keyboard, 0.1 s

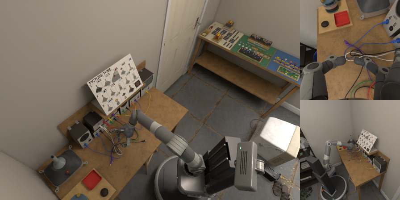R -142 1316 534, -44 76 -47, -58 15 80, 20, tips 0 -23 158, 30 125 157, 0 20 160, -30 122 159. Camera 1460, 6 81 59, 100 -7 0

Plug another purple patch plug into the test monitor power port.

> a7 f8 s10 i2 q7 j2 x1
